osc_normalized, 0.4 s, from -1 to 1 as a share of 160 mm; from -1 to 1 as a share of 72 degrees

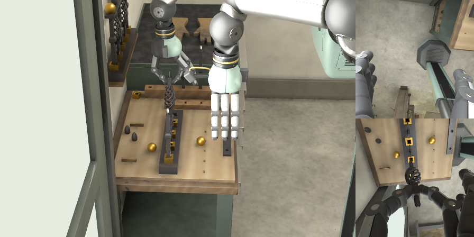R 559 -60 1163, -6 0 -100, -100 3 6, 5, tips 0 -11 144, 23 77 145, 0 11 146, -23 80 145. L 409 339 1268, 0 0 -100, 0 -100 0, 126, tips 0 76 145, 23 -74 147, 0 -74 147, -23 -74 147. Base. Camera 479 1578 2025, 3 -85 -52, -100 -3 -1

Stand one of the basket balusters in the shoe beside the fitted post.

[-0.009, -0.003, -0.057, 0.000, 0.000, 0.000, 1.00, 0.000, 0.000, 0.000, 0.000, 0.000, 0.000, 0.000, 0.000, 0.000, 0.000, 0.000, 0.000, 0.000, 0.000, 0.000, 0.000, 0.000, 0.000, -1.00, 0.000, 0.000, 0.000, 0.000, 0.000, 0.000, 0.000, 0.000, 0.000, 0.000, 0.000, 0.000, 0.000, 0.000, 0.000]
